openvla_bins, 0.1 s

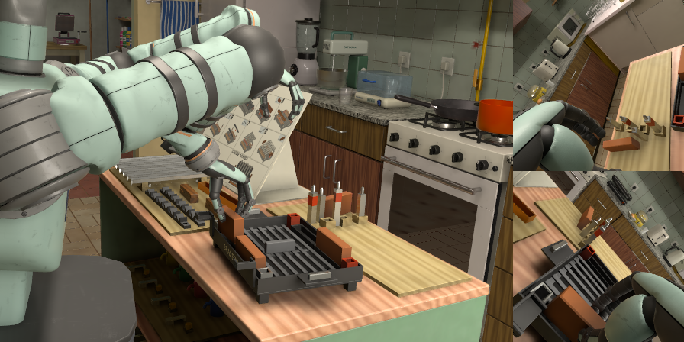R -47 81 1104, 1 98 21, 94 -8 34, 14, tips 13 26 105, 18 52 106, 4 53 105. L 48 -122 1284, -4 96 26, -98 -9 18, 40, tips 13 -13 104, 18 -65 105, 3 -66 105. Base. Camera 1340, 4 -96 -27

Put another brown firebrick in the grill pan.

128 130 129 128 128 128 1 128 128 128 128 128 128 128 128 128 128 128 128 128 128 128 126 128 128 128 128 128 128 128 128 128 128 128 128
